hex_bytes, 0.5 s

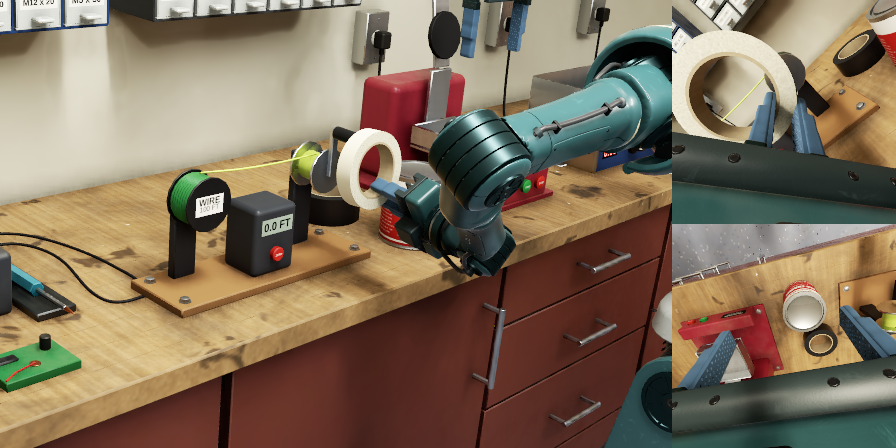R 268 303 1630, 0 100 0, -70 0 -71, 110. L 112 493 1440, -61 -3 79, 41 84 35, 17. Camera 647, 3 35 93, 100 -9 0

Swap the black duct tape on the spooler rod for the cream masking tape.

80080080080080080000092785D8DD8658A687DFFD
